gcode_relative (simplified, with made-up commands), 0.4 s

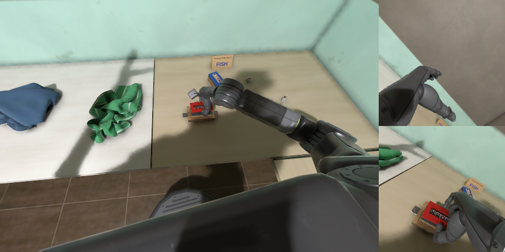R 459 -174 855, 3 17 -98, 99 -13 1, 27, tips 16 18 107, 17 76 108, 6 45 62, -10 43 56, -22 42 51. L 398 269 1281, 40 -91 8, -91 -40 -11, 96, tips 15 12 123, 21 -106 124, 4 -106 125, -13 -107 122, -28 -104 102. Base. Head -14 57. Camera 72 -17 1385, 50 -13 -86, -25 -97 1

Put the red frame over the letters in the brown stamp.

T1 G91 G1 X-0.5 Y-1.0 Z-8.2 A1.4 B-0.4 C0.5 S11.7
T2 G91 G1 X-0.3 Y-0.3 Z0.2
